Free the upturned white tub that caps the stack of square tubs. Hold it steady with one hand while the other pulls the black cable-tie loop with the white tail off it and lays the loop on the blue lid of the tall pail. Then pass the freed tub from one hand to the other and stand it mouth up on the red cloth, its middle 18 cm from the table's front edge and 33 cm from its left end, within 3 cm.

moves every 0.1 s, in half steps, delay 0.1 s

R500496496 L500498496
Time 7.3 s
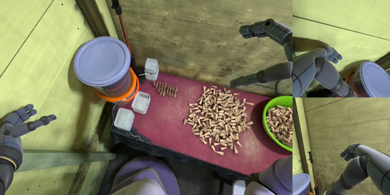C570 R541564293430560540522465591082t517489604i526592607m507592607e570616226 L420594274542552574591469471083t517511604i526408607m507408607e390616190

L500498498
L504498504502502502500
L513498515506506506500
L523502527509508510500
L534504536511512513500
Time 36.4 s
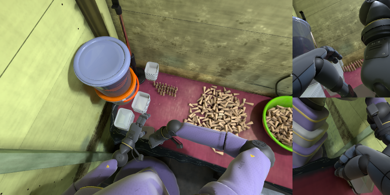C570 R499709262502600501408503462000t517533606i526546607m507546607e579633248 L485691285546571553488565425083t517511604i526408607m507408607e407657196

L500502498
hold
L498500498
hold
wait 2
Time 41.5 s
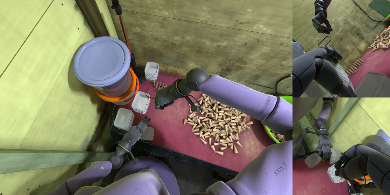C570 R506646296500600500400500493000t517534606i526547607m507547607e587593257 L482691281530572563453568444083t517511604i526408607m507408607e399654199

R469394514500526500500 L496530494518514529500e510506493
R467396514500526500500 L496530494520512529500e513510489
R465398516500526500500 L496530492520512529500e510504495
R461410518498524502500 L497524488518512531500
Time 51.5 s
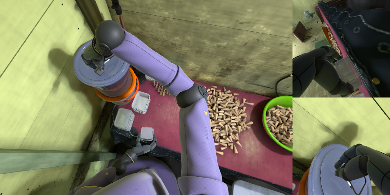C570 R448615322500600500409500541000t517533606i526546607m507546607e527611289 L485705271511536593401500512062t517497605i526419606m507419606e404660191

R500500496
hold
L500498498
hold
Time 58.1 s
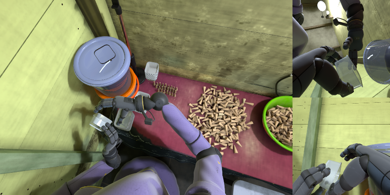C570 R453638281425549455434437541082t517489604i526592607m507592607e549658245 L445647273451449570434574508062t517497605i526419606m507419606e399655197

R477512483
R481510485
R483508487
R487506491
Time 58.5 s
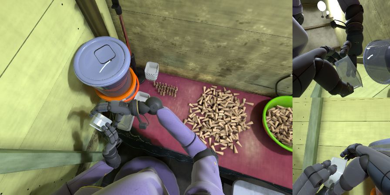C570 R448641278425549455434437541082t517489604i526592607m507592607e546660243 L445647273451449571434574508062t517497605i526419606m507419606e399655197

R492502492
R496500494
hold
hold
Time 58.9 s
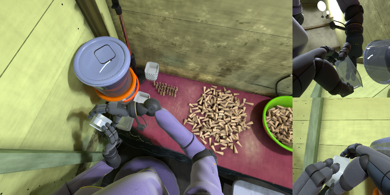C570 R446642278425549455434437541082t517489604i526592607m507592607e545661243 L445647273451449571434574508062t517497605i526419606m507419606e399655197

hold
Rt500510502i500495500m500495500
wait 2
Rt500505500i500496500m500496500
Rt500499500i500495500m500495500
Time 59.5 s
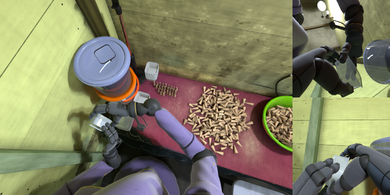C570 R446642278425549455434437541075t517497606i526588607m507588607e545661243 L445647273451449570434574508062t517497605i526419606m507419606e399655197

hold
Ri500495500m500495500
Ri500495500m500501500
Ri500495500m500501500
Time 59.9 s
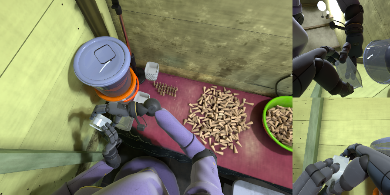C570 R446642278425549455434437541071t517496606i526583607m507583607e545661243 L445647273451449570434574508062t517497605i526419606m507419606e399655197

Ri500495500
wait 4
Ri500500499m500501500
Rt499505501i500497500m500499500
Rt500507501i500496500m500498500
hold
Ri500496500m500497500
Rt499503500i500496500m500497500
Rt499502500
hold
hold
Lt501497500i500502500m500501500
Lt499500500i500499500m500499500
Lt500502500i500498500m500498500
Lt500504500i500496500m500496500
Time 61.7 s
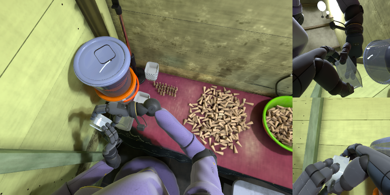C570 R446642278425549455434437541065t517499606i526580606m507580606e545661243 L445647273451449571434574508063t517497605i526419606m507419606e399655197

Rt499504500i500495500m500496500 Lt500512499i500490500m500491500
Lt500515498i500489500m500491500
Lt500510499i500493500
hold
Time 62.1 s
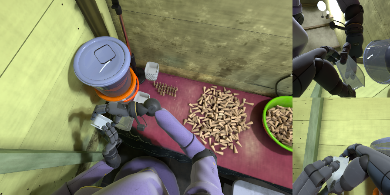C570 R446642278425549455434437541062t517500606i526579606m507579606e545661243 L445647273451449570434574508082t517508605i526411606m507411606e399655197

Lt500499500
Rt500504500i500496500
Rt500505500i500495500m500497500
hold
hold
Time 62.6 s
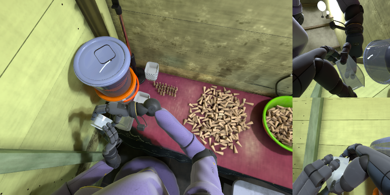C570 R446642278425549455434437541060t517501606i526577606m507578606e545661243 L445647273451449570434574508083t517511604i526408606m507408606e399655197

hold
R500496498 L502500496
R502496500 L504502492
R506494502 L509506483e509510487
R508492504 L515512475e517518475
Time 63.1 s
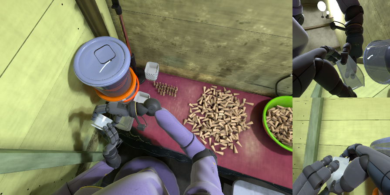C570 R447642278425549455434437541059t517502605i526577606m507577606e545661243 L446648273451449571434574508083t517511604i526408606m507408606e399656197

R514492503502500498500 L520518469e521518473
R522498505506500498500 L522518467
R534510504512500495500 L519516471
R544524502518500491500 L511512479
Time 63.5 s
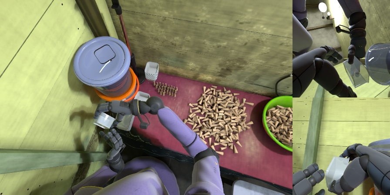C570 R450641279426550456434436539059t517502605i526577606m507577606e548660243 L450652267451449571434574508083t517511604i526408606m507408606e403659192

R552536499523502487500 L503506488
R558546497529502484500
R562550497533502484500
R564554495533502484500 L498498498
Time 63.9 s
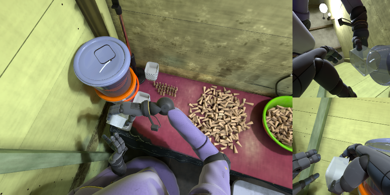C570 R461649280430563467428437530059t517502605i526577606m507577606e557657239 L451654264451449571434574508083t517511604i526408606m507408606e404660191

R564554495533502482500 L496498498
R562554495533502482500
R562554497531502482500
R562554497531502484500 L498496500
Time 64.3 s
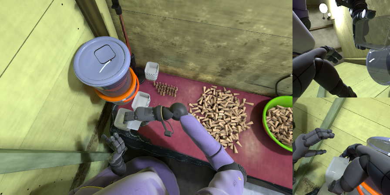C570 R475662280439578486421440515059t517502605i526577606m507577606e567654230 L451654265451449571434574508083t517511604i526408606m507408606e404660191

R562554495533502484500
R560554495533502482500 L496498498
R556548497533502482500
R548542499533502482500
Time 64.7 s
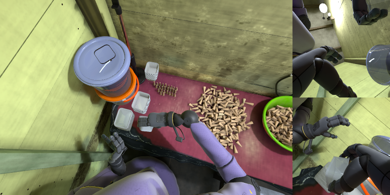C570 R489675280448585506415448504059t517502605i526577606m507577606e573651220 L450654265451449571434574508083t517511604i526408606m507408606e404660191

R538536500533502484500
R528530501531502484500
R522526503533504482500
R520522503533504482500
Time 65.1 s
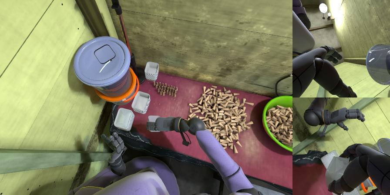C570 R498683281459587528409459494059t517502605i526577606m507577606e575649211 L450654265451449571434574508083t517511604i526408606m507408606e403660191

R518522503533502484500
R518524503533502484500
R518524503533502484500
R520524503531502482500
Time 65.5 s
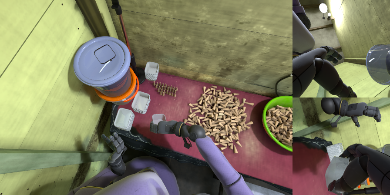C570 R503689283471581551404473488059t517502605i526577606m507577606e574649204 L450654265451449571434574508083t517511604i526408606m507408606e403660191

R520524503531504482500
R520524503533504484500
R518522503531502484500
R516520503527502487500
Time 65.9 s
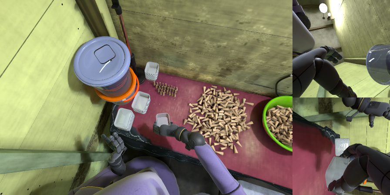C570 R507694285482569570402489485059t517502605i526577606m507577606e573649198 L450654265451449571434574508083t517511604i526408606m507408606e403660191

R512516503522502491500
R508510502514500493500e493504490
R504504500508500496500e494504494
hold
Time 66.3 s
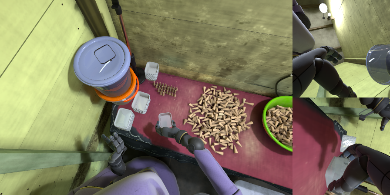C570 R510698287488558580401499486059t517502605i526577606m507577606e572649195 L450654265451449571434574508083t517511604i526408606m507408606e403660191

hold
Rt501505501
hold
hold
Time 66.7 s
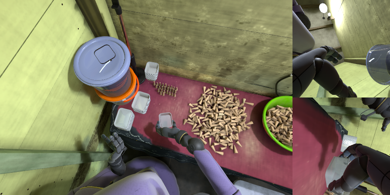C570 R511698287488557581401500486059t518502606i526577606m507577606e571649194 L450654265451449571434574508083t517511604i526408606m507408606e403660191

hold
R500502496
R502506496
R504514496
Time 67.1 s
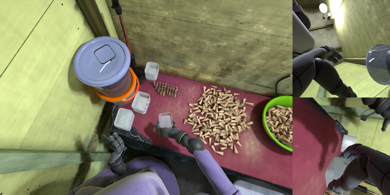C570 R511699287488557581401500486059t518502606i526577606m507577606e571649194 L450654265451449571434574508083t517511604i526408606m507408606e403660191

R506520496
R504518496
R502514496t499504500
R500510496
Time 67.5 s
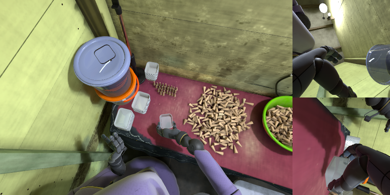C570 R512703286488557581401500486059t518502606i526577606m507577606e572649195 L450654265451449571434574508083t517511604i526408606m507408606e403660191

R500506498
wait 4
Rt499504500m500498500
Rt499502500i500498500m500499500
Rt500499500i500501500m500501500
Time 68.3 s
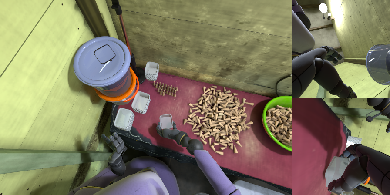C570 R512705286488557581401500486059t518502606i526577606m507577606e571650195 L450654265451449571434574508083t517511604i526408606m507408606e403660191

Rt500498500i500503500m500503500
Rt500496500i500505500m500505500
Rt500489499i500512500m500513500
Rt500487497i500513500m500515499
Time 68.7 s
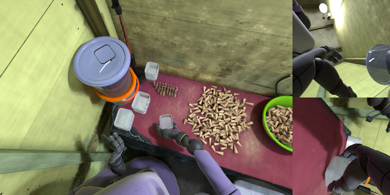C570 R512705286488557581401500486064t518499605i526579606m507579606e571650195 L450654265451449571434574508083t517511604i526408606m507408606e403660191

Rt500492499i500510500m500511500
Rt499497499m500505500
Rm500501500
hold
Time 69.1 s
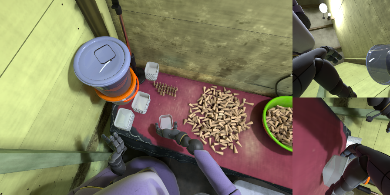C570 R512705286488557581401500486082t517488604i526592606m507592606e571650195 L450654265451449571434574508083t517511604i526408606m507408606e403660191

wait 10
R500496496
R500494496
R500484492
R501474486
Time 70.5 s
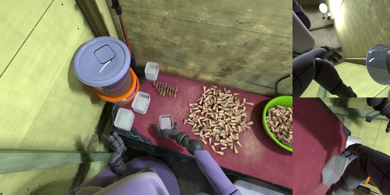C570 R512704286488557581401500486082t517489604i526592607m507592607e572650195 L450654265451449571434574508083t517511604i526408606m507408606e403660191

R503462478
R505452474
R504444470500498500500
R504440468e510474465
